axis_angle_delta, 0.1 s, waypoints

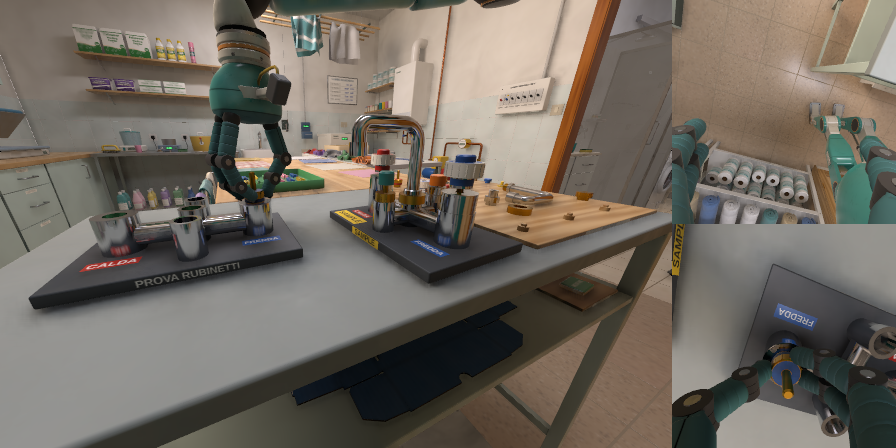R 506 -173 941, 0 4 -100, -16 99 4, 16, tips 0 -18 145, 12 13 145, -12 18 146. L 300 379 1117, 1 0 -100, 0 -100 0, 126, tips 0 75 145, 12 -74 147, -12 -74 147. Base. Head -38 20. Camera 175 -58 1008, 74 -58 -34, -62 -79 0

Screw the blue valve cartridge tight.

right position: 0.3 0.3 0.1; rotation: 0.05 -0.94 0.33 0.3; gripper: 2.0; thumb: 0.0 -0.2 0.0; index: 0.0 0.3 0.0; middle: 0.0 0.2 0.0
left position: 0.1 0.1 0.0; rotation: -0.57 0.82 0.09 0.3
base: 0.0 0.0 0.0
head: 0.1 -0.1
